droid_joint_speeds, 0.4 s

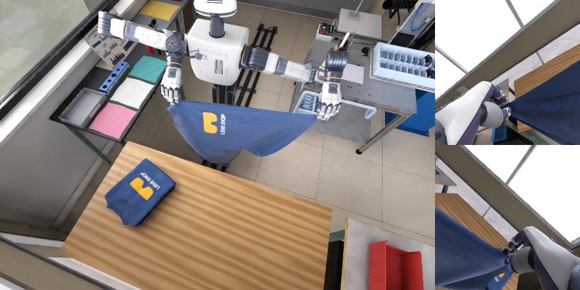R joints 133 38 -96 129 78 -78 86, 450 -60 562, 25 4 -97, 95 16 26, 0, tips 8 52 118, 18 56 125, 3 63 127, -12 54 122, -28 55 109. L joints 145 111 -90 116 83 -95 11, 343 553 561, 26 4 -97, -95 -17 -26, 0, tips 15 -51 119, 18 -61 126, 4 -56 124, -12 -52 122, -28 -54 109. Torso joints 844. Base. Camera 1011 314 1333, -45 -15 -88, -30 95 -1

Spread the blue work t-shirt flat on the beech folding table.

[0.02, 0.00, 0.01, -0.02, 0.03, 0.00, -0.02, 1.00, 0.000, 0.000, 0.000, 0.000, 0.000, 0.000, 0.000, 0.000, 0.000, 0.000, 0.000, 0.000, 0.000, 0.000, 0.000, 0.00, -0.03, 0.02, -0.02, 0.01, -0.02, 0.01, 1.00, 0.000, 0.000, 0.000, 0.000, 0.000, 0.000, 0.000, 0.000, 0.000, 0.000, 0.000, 0.000, 0.000, 0.000, 0.000, -0.065, 0.000, 0.000, 0.000]
